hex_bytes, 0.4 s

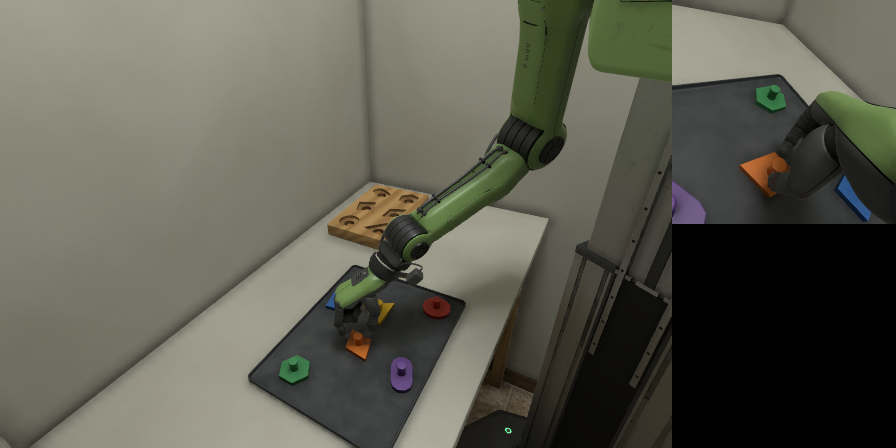R -10 588 540, -2 99 -16, -100 -2 -2, 14, tips 15 26 124, 15 67 125, 6 43 74, -10 40 66. Base. Camera 632, -5 52 85, 100 9 0

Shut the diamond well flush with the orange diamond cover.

7EA7FF8728117E5807DA4800800800800800800800800800800800800800800800
